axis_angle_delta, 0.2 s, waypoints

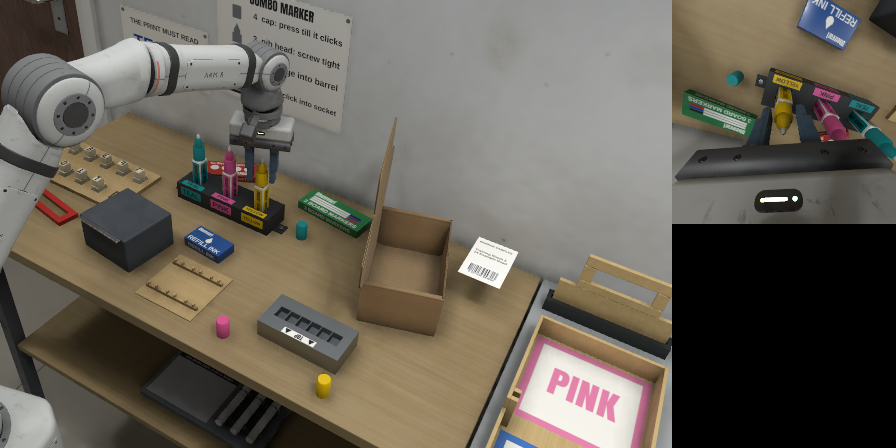R 627 -274 114, 2 0 -100, -16 99 0, 31. Base. Camera -329 -614 819, 77 15 -63, 26 -96 9

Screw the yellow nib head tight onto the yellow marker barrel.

position: -0.1 0.0 0.0; rotation: 0.01 -0.01 1.00 0.9; gripper: 1.8
base: 0.0 0.0 0.0
